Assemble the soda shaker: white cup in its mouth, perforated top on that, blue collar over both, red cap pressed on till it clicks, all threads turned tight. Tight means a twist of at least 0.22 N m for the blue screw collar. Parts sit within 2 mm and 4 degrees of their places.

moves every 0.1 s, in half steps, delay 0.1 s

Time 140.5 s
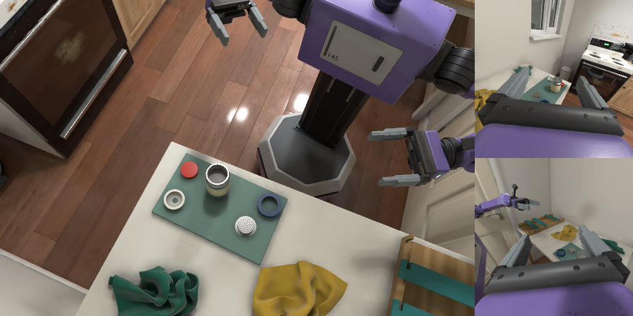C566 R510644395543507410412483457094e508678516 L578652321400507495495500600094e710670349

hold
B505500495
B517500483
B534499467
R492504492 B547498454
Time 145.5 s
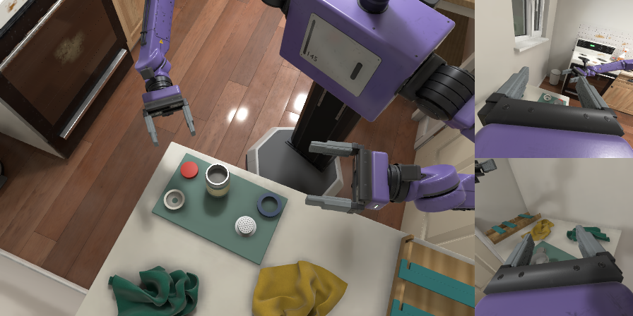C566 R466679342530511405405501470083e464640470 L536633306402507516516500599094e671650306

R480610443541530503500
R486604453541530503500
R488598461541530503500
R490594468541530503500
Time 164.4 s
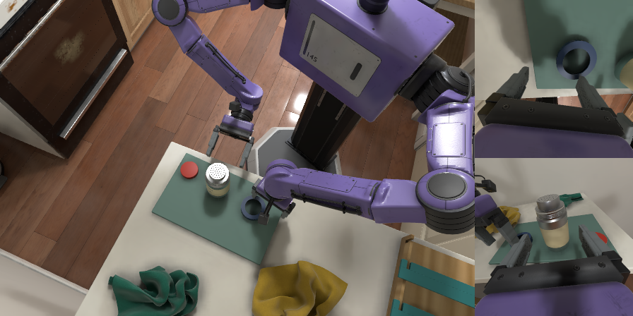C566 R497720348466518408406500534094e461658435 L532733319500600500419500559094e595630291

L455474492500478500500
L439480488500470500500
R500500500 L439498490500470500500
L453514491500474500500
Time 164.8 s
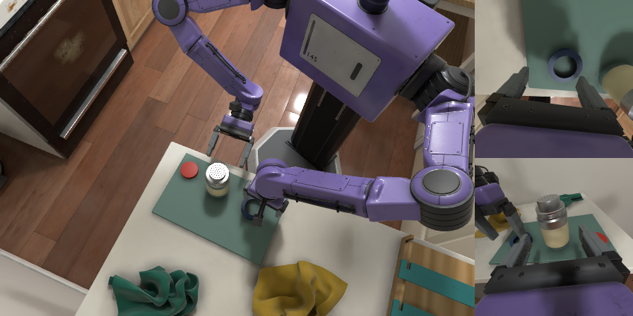C566 R497720348466518408406500534094e461658435 L524729318500600500413500548094e593630293

L472522495500482500500
L488520497
L496514499
L500506500499498502500
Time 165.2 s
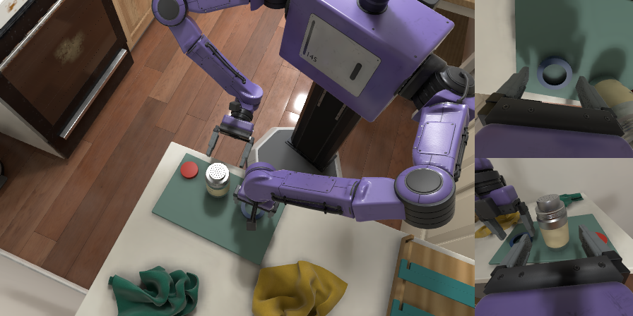C566 R497720348466518408406500534094e461658435 L519732317501600500408500539094e588633294

hold
hold
L500500500
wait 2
L499514502
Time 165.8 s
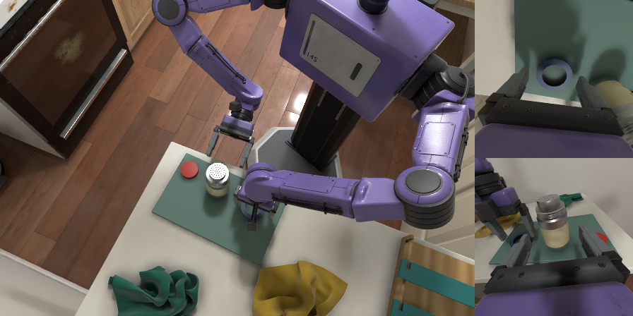C566 R497720348466518408406500534094e461658435 L519733317500600500408500539094e588634294

L499528504
L499534504
L499528502
L500516500
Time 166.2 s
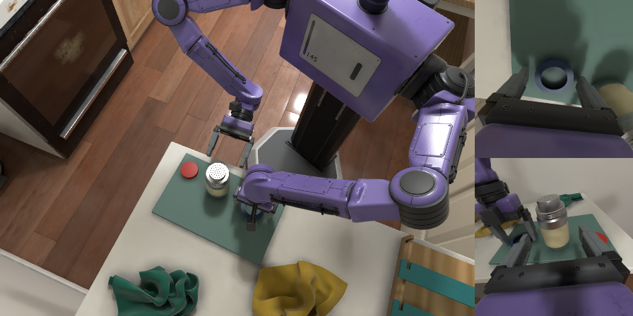C566 R497720348466518408406500534094e461658435 L519737317500600500408500539094e586636295

L500508500
hold
L500500500500500500471
hold
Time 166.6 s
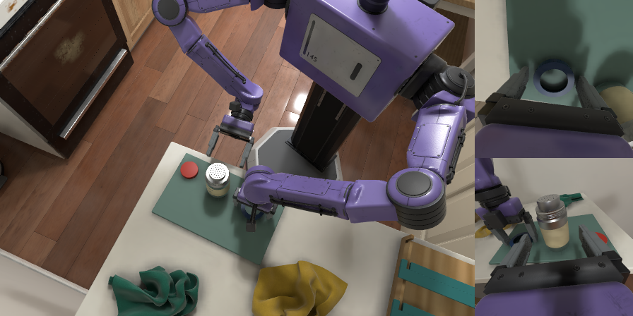C566 R497720348466518408406500534094e461658435 L519738317500600500408500539080e586637295

hold
hold
hold
L499500502500500500492
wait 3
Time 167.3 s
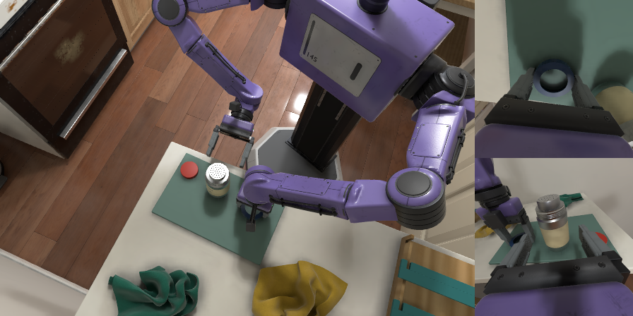C566 R497720348466518408406500534094e461658435 L519739318500600500408500539073e586637295

L500486500
L500468500500496500500
L498438501500486500500
L495414505500474500500
L488396507500464500500
